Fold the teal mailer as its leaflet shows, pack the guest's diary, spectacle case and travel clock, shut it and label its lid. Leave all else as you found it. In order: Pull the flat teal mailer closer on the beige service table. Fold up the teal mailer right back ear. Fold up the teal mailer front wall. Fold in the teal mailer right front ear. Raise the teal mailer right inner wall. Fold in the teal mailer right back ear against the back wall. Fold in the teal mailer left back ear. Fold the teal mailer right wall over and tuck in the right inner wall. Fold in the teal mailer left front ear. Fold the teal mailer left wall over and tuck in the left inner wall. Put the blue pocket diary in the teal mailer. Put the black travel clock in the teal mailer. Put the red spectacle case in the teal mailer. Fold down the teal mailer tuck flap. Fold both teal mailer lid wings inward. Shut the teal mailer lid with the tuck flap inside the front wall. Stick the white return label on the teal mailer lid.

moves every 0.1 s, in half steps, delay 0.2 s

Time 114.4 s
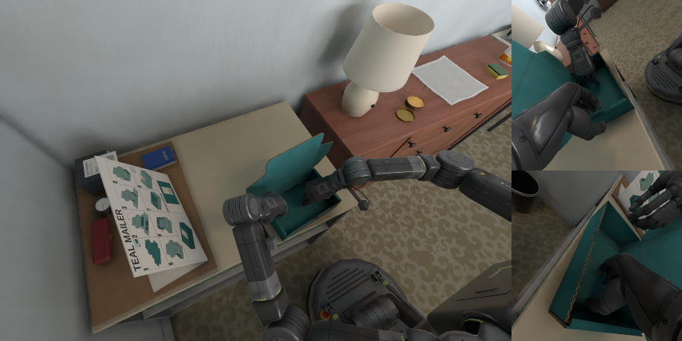C560 R563705333504598521407511465034t515513624i515581625m506544574r490540566l478539559e660656339 L522685308500600499417500444026t515475625i521434625m504433625r487432621l472430609e527664233

hold
Ri502509501
Ri502508501
L503498501
hold
L503498501
Ri502509500
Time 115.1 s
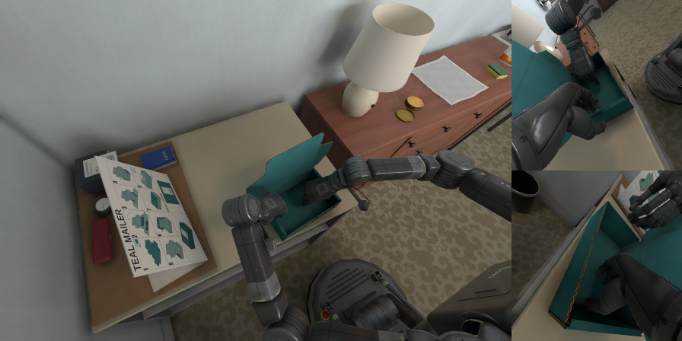C560 R563705333504598521407511465034t515513624i515580626m506544574r490540566l478539559e660656339 L522684308500600499417500444026t515474624i521433625m504433625r487432621l472430609e526664233

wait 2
Ri502508500 L499500496502500499500
L495504493
L496512495
L500518500
L503518501
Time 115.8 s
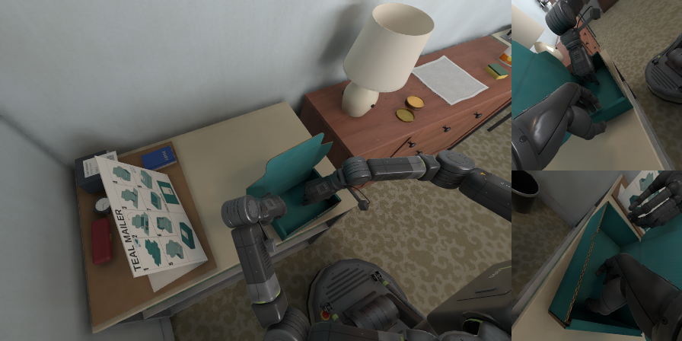C560 R563705333504598521407511465034t515513624i515581626m506544574r490540566l478539559e660656339 L522685307500600500417500444026t515474624i521433625m504433625r487432621l472430609e526664232

L503516501
L500516500
L500522500i500499501
Ri502506500 L497526499
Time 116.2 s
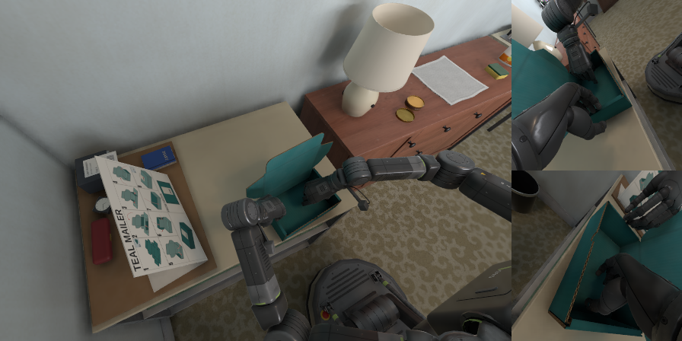C560 R564705333504598521407511465034t515513624i515581625m506544574r490540566l478539559e660656339 L522688307501600501417501444025t515474624i521434625m504433625r487432621l472430609e527666231

L497532499i500497502m500498501
L497532499497500503500
Ri502504500
Li501495502m501497502
